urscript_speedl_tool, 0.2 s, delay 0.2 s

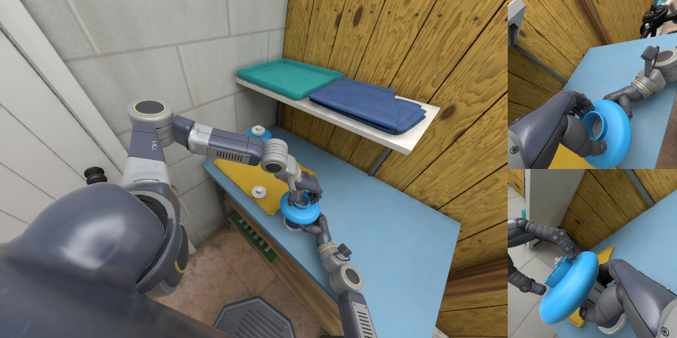R 169 576 323, -78 9 61, 62 -1 79, 53, tips 15 12 124, 21 80 126, 4 80 125, -12 85 122, -27 79 109. L 164 490 319, -1 100 0, -99 -1 -16, 63, tips 15 -8 124, 21 -85 125, 4 -86 125, -13 -85 122, -28 -88 109. Base. Camera 648, 0 72 69, 100 0 0

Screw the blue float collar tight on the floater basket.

speedl(in_tool([0.000, 0.000, 0.002, 0.00, 0.00, 0.00]), a=5) # right
rq_move(154) # right
set_thumb([0.000, 0.000, 0.000]) # right
set_index([0.000, 0.000, 0.000]) # right
set_middle([0.000, 0.000, 0.000]) # right
set_ring([0.000, 0.000, 0.000]) # right
set_little([0.000, 0.000, 0.000]) # right
speedl(in_tool([-0.001, -0.013, 0.000, -0.02, 0.01, -1.75]), a=5) # left
rq_move(96) # left
set_thumb([-0.002, -0.013, 0.000]) # left
set_index([0.000, 0.009, 0.000]) # left
set_middle([0.000, 0.009, 0.000]) # left
set_ring([0.000, 0.008, 0.000]) # left
set_little([-0.001, 0.012, 0.000]) # left
set_base([0.000, 0.000, 0.00])
